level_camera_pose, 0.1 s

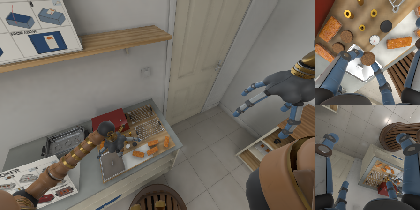R 435 378 300, 0 100 0, -99 0 -12, 195, tips 0 -110 179, 109 0 179, 0 109 179, -109 0 179. L -265 811 302, 0 100 0, 91 0 42, 195, tips 0 141 158, 30 -1 184, 0 -140 161, -28 1 184. Base. Camera 906, 0 75 66, 100 0 0
R609594325500600500401500488195t500500500i500500500m500500500r500500500 L434703325500600500591500542195t500500500i500500500m500500500r500500500 B500500500

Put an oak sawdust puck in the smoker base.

L422701328500600500595500532195i496500499r504500499
